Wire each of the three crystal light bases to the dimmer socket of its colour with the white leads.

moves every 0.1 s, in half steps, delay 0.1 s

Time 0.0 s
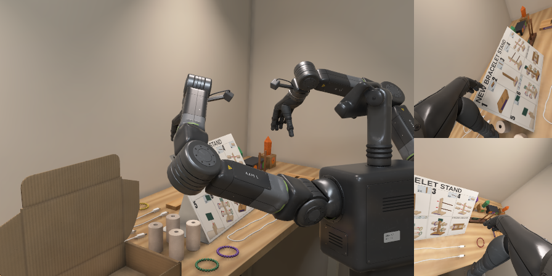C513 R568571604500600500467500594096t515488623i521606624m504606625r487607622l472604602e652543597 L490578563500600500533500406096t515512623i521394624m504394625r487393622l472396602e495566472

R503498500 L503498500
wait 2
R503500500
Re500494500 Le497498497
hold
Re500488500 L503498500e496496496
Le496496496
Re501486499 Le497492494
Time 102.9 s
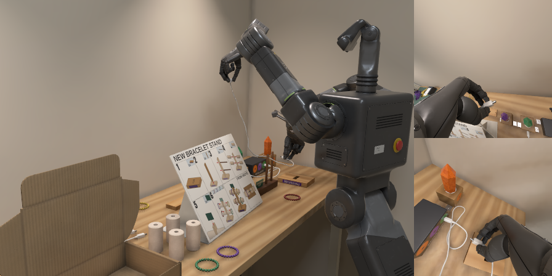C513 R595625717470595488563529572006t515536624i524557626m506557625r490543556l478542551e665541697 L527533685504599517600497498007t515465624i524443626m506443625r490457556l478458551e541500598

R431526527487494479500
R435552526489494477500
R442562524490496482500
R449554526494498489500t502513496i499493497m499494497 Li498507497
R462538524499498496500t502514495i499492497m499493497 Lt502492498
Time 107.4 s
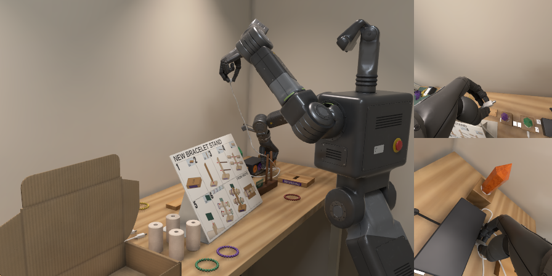C513 R572640729487597478565525572006t510537624i525557626m507559627r490543556l478542551e629561687 L527533685504599517600497498007t515465624i523443625m506443625r490457556l478458551e541500598

R493496501
R493496501501500501500
R493496501
hold
Rt507520492i497489496
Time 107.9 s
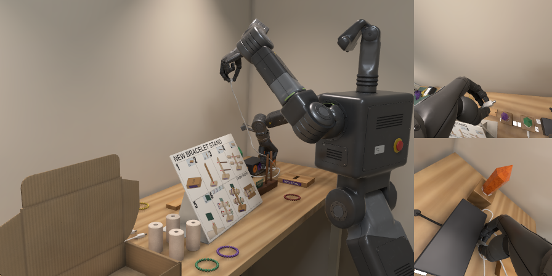C513 R572640729488597478565525572005t509538624i525557626m506560627r490543556l478542551e628562686 L527533684504599517600497498007t515465624i523443625m506443625r490457556l478458551e541500598

hold
hold
R508490489 L504532493503492497500
R527478479t508518494i498491497m499487495 L507570487507482496500
R545454483503498500500 L510604482511472491500
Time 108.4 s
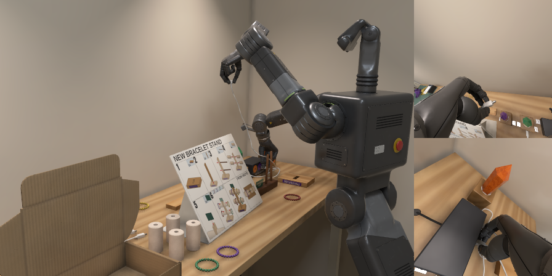C513 R573638728487597478565525572006t510537624i524557626m506559627r490543556l478542551e632558688 L527540684504598519600495504007t515465624i523443625m506443625r490457556l478458551e538501597

R561434496504496499500t506517494i498491497m499489495 L515616479516464490500
R586432518507494499500m500490495 L520622477518458490500
R612450535508492497500 L520626477520454491500e480530511
R623486546511490497500t505516495i498491497m500490496e603468524 L518624479521452493500e479538518
R618520549511490497500e591488517 L517624480523450494500t501489497m500504498e475554526
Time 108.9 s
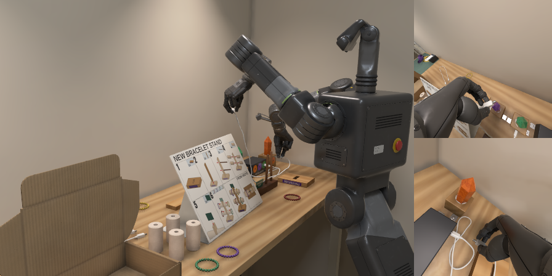C513 R596627733489598485561519577006t511537624i524558626m507559627r490543556l478542551e655545697 L531571680501594535592485537007t515465624i523443625m506443625r490457556l478458551e531508598

R595542543508492497500 L515624482524450496500t501490497e478560531
R567548529506496497500i498492497m499491496e545530508 L514624480524450498500t501491498i500505499e479574535
R533532513 L517624477523450500500e482586541
R511512503 L517628477524452501500e483602542
R499496499 L518628479523454503500e493606544
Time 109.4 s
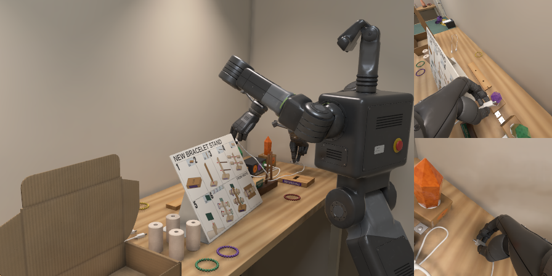C513 R611636741491599489558514580007t511536624i524558626m507558627r490543556l478542551e666548698 L535603676483585551569473568007t514465624i524443626m506443625r490457556l478458551e526527607

L518626479520458506500e500610540
L517606483516468504500
L514586486510478504500
Rt503516495 L506546491506486503500
hold
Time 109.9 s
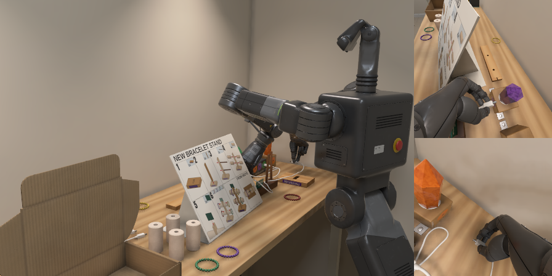C513 R611636741491599489558514580007t511536624i524558626m507558627r490543556l478542551e666548698 L538627673467578554551467579007t514465624i524443626m506443625r490457556l478458551e528547615

hold
hold
hold
R500498497500498500500i499493498
L499498499
hold
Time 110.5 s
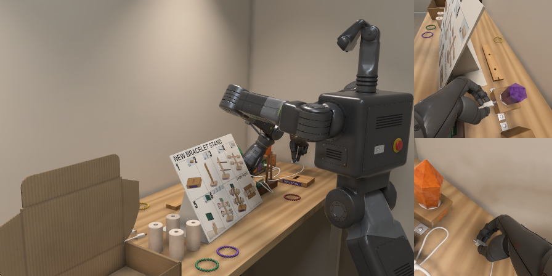C513 R611636741491599489558514580007t511536624i524558626m507559627r490543556l478542551e666548698 L538627673466578554551467580007t514465624i524443626m506443625r490457556l478458551e528547615

hold
hold
L500504494493500493500
L501510493483500486500
L503514492470500479500
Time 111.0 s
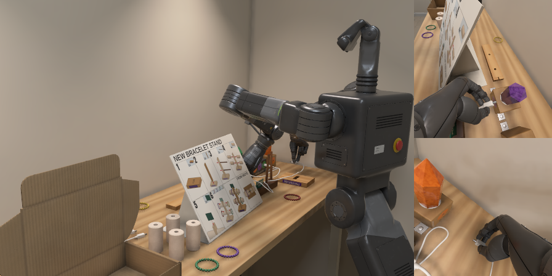C513 R611636741491599489558514581007t511536624i524558626m507559627r490543556l478542551e666548698 L538628672469580551550468581007t514465624i524443626m506443625r490457556l478458551e527548614

L503518492465500473500t502491497i498506498m500503499
L501520493462500470500
L500522494463498469500
L496524499466500472500
L492526500469500472500
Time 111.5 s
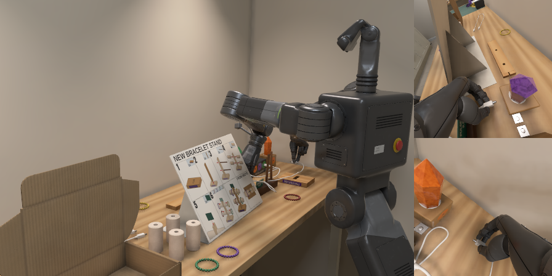C513 R611636741491599489558514581007t511536624i524558626m507559627r490543556l478542551e666548698 L539634670490597523543483589007t515465624i524443626m506443625r490457556l478458551e530555617

Rt503517494 L483526506477500480500
L479520510487500487500
L479512510
L484504507
L487498504
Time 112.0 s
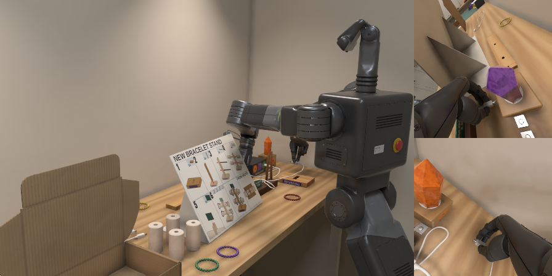C513 R611636741491599489558514581006t510537624i524558626m507559627r490543556l478542551e666548698 L536640672503600509541490590007t515465624i524443626m506443625r490457556l478458551e534561620

L490498504
L490498504
L490498504
L489498506500498503500
L486498506t503489497i499507497m500505498
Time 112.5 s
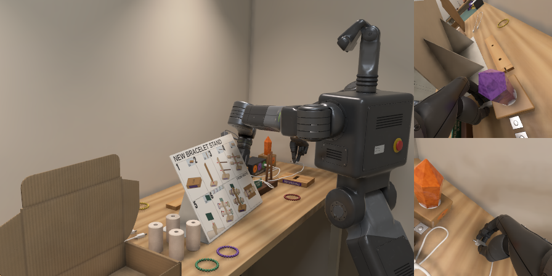C513 R611635741491599489558514581006t510537624i524558626m507559627r490543556l478542551e666548698 L534640674503600509542491590007t514464624i523443626m506442625r490457556l478458551e536562621

Lt504488496i499508497m500506497
Lm500507497
Lt505488496
L492498503
Ri499494498m499490495
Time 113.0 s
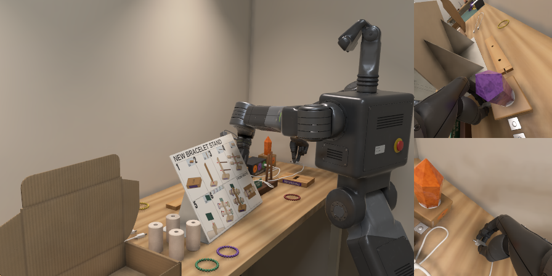C513 R611635741491599489558514581006t510537624i524558626m507559627r490543556l478542551e666548698 L533640674503600508541491591006t513464624i524444625m506442625r490457556l478458551e536563621

hold
hold
L487498507
L483496511t506484494i498510496m500510495
L477496514503498503500t507483494i498511496
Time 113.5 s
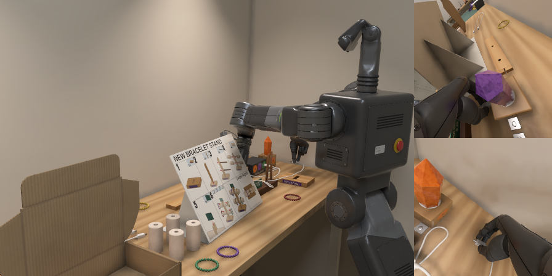C513 R611635741491599489558514581006t510537624i525558626m506559627r490543556l478542551e666548698 L533640674503600508541491591006t513463624i524443626m506441625r490457556l478458551e537563622

L475496517t504483494i498510496m500510496
hold
hold
L496498499
L503498492503502500500
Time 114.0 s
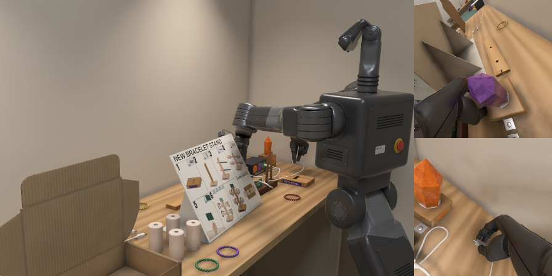C513 R611635741491599489558514581006t510537624i525558626m506559627r490543556l478542551e666548698 L531640676502600508540491591006t509463623i524443625m507440626r490457556l478458551e538564622

L504498490t509483494
hold
hold
hold
L507498490
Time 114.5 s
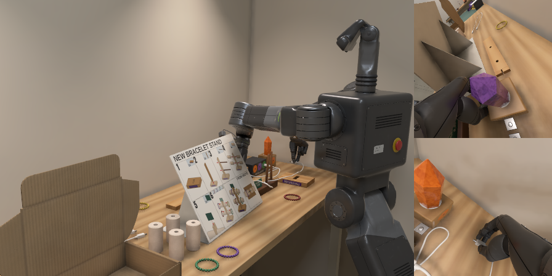C513 R611636741492599489558514581006t510537624i525558626m506559627r490543556l478542551e666548698 L532640675502600509541490591006t511464624i524444625m507441626r490457556l478458551e536562621

L513498487500502500500
hold
Lt502481493i498509497m498509496
L503500492
Li497511496m499509496
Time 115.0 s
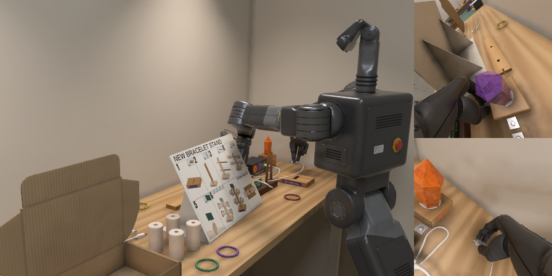C513 R611636741491599489558514581006t510537624i525558626m506559627r490543556l478542551e666548698 L533640674502600510542490590006t516464624i524444625m506443625r490457556l478458551e535562621

L504500493499500499500
L504498493
hold
hold
hold
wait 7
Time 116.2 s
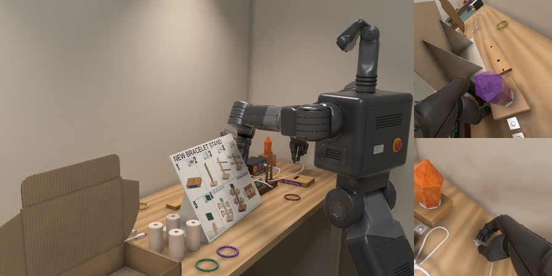C513 R611636741491599489558514581006t510537624i525558626m506559627r490543556l478542551e667548698 L533640674502600509542491590006t516465624i524444625m506444625r490457556l478458551e535562621

hold
hold
hold
hold
hold
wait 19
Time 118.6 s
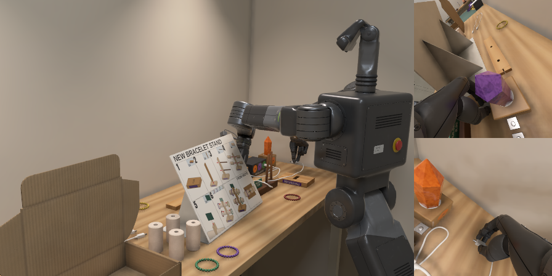C513 R611636741491599489558514581006t510537624i525558626m506559627r490543556l478542551e667548698 L533640674502600509542491590006t516465624i524444625m506444625r490457556l478458551e535562621

hold
hold
hold
hold
hold
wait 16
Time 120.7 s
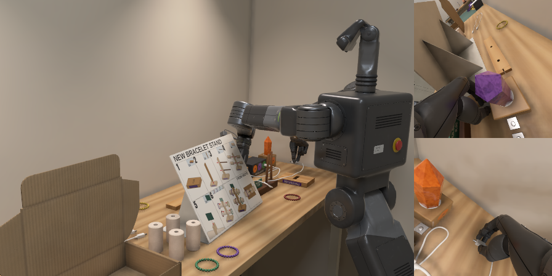C513 R611636741491599489558514581006t510537624i525558626m506559627r490543556l478542551e667548698 L533640674502600509542491590006t516465624i524444625m506444625r490457556l478458551e535562621

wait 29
Rt505517494
hold
hold
hold
hold
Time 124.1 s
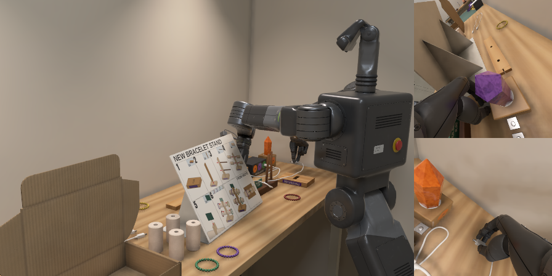C513 R611636741491599489558514581006t511537624i525558627m506559627r490543556l478542551e667548698 L533640674502600509542491590006t516465624i524444625m506444625r490457556l478458551e535562621

hold
hold
hold
hold
hold
hold
hold
hold
hold
hold
Rt503517494i498493498
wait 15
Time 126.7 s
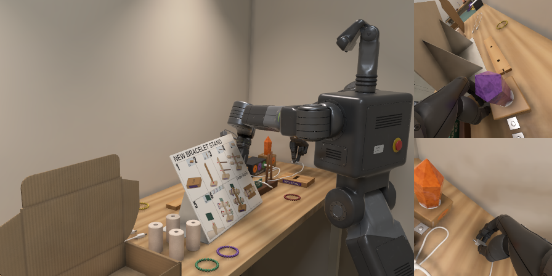C513 R611636741491599489558514581006t511537624i524558627m506559627r490543556l478542551e667548698 L533640674502600509542491590006t516465624i524444625m506444625r490457556l478458551e535562621

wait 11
L500498497t501481493i498510496m500507496r500500501l500500501
L496498499t500491496i499502498m500500498r500502503l501501503
Lt499505500i500491500m500491500r500502507l501503504
L497496497500498500500t499512501i501487500m500487501r500502505l501502507
L500480494t499513501i500487500m500488501r500501503l500501503
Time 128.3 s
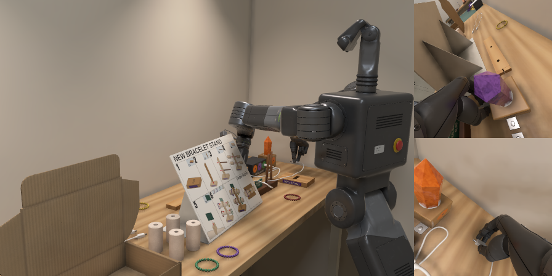C513 R611635741491599489558514581006t511537624i524558627m506559627r490543556l478542551e666548698 L532640674503600509542491590018t515469624i524437625m506436625r490459561l479460555e536562621

R497498497501502499500 L504460490t500509500i500493500m500494500r500500502l500500502
R497502500504508499500 L514438483t500503500i499498500r500500502l500500502
R499508504507514496500 L530426476
R499516507511522491500t502516494m499490496 L549412464t500499500r500500502
R497524508513528490500 L566404453l500500501
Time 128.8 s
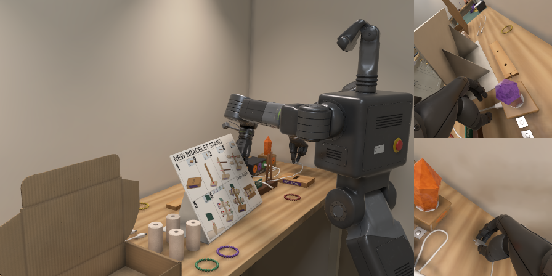C513 R611638742494600494565509575006t510537624i524558627m506559627r490543556l478542551e662550698 L538625670503600509541491591032t515477624i523430625m506430625r490459564l478461559e530552617

R496532507513526490500 L576406446r500500502e487430482
R497538506510522490500 L580412445r500501501e501420487
R500536503506512494500e470544493 L572428450e508436491
R500534500503506497500e489544497 L558444459e506454494
R501522499 L532470476e503484497
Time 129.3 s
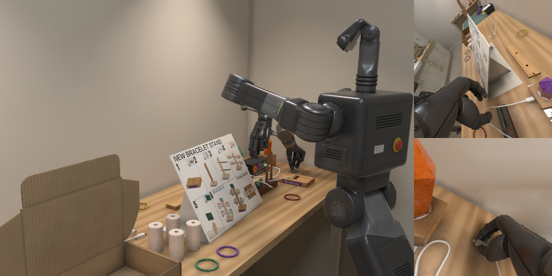C513 R611647744500600501576500564006t510537624i524558627m506560627r490543556l478542551e653560697 L556605658502600509541491591031t515476624i523430625m506430625r490460566l478461559e529536614

L513486490
R499500499
L499500499
hold
hold
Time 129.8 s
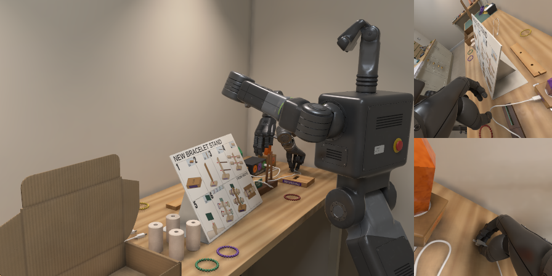C513 R611648744500600501577499564006t509537624i524558627m506559627r490543556l478542551e653561696 L558604657503600509541491591031t515476624i523430625m506430625r490460566l478461559e529535613

hold
L501500499
hold
hold
L500498497
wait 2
R500498497t502508498i499497499m500495498
Rt499500500i500499500m500499500
Rt500499500i500501500m500501500
